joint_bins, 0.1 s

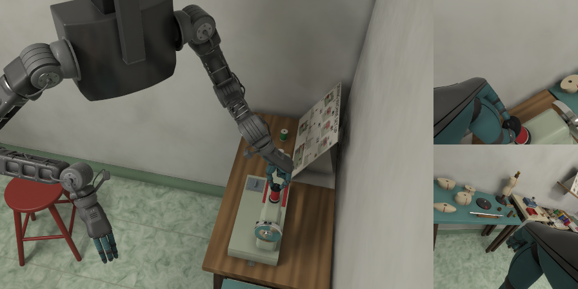R joints -16 57 -22 133 10 -63 55, 374 -257 269, 0 0 -100, 100 -1 0, 96, tips 15 -12 123, 21 106 124, 4 106 125, -13 107 122. L joints -1 23 -12 119 -8 -90 63, 479 305 299, 7 -6 -100, -71 -70 -1, 10, tips 13 -27 125, 16 -59 125, 7 -45 62, -10 -43 56. Torso joints 559. Base. Camera 1165 -375 1355, -62 39 -68, 52 85 2

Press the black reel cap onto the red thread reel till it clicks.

128 128 128 128 128 128 128 255 128 128 128 128 128 128 128 128 128 128 128 128 128 128 129 130 129 126 127 0 128 128 128 128 128 128 128 128 128 128 128 128 128 128 128 128
